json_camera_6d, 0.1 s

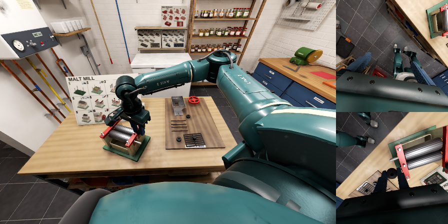R -125 80 482, 0 73 68, -90 -30 33, 26. L -372 141 134, 0 74 68, 85 -36 39, 110. Base. Head -32 43. Camera 562, 0 -73 -68
{"right": {"position": [-0.125, 0.080, 0.482], "rotation": [-0.444, 0.613, -0.653, -0.896, -0.301, 0.326], "gripper": 0.026}, "left": {"position": [-0.372, 0.141, 0.134], "rotation": [-0.529, -0.575, 0.624, 0.849, -0.359, 0.389], "gripper": 0.110}, "base": [0.000, 0.000, 0.000], "head": [-0.556, 0.749]}

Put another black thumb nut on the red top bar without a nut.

{"right": {"position": [-0.154, 0.088, 0.468], "rotation": [-0.231, 0.659, -0.715, -0.973, -0.154, 0.172], "gripper": 0.000}, "left": {"position": [-0.372, 0.141, 0.134], "rotation": [-0.529, -0.575, 0.624, 0.849, -0.359, 0.388], "gripper": 0.110}, "base": [0.000, 0.000, 0.000], "head": [-0.553, 0.748]}
